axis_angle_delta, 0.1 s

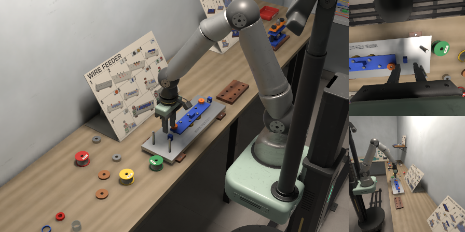R 426 106 97, 1 0 -100, -1 100 0, 35. Base. Camera -342 1155 1201, 45 -63 -63, -82 -58 0

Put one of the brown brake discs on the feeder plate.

position: 1.2 3.5 2.5; rotation: -0.33 0.93 0.15 0.2; gripper: 6.0
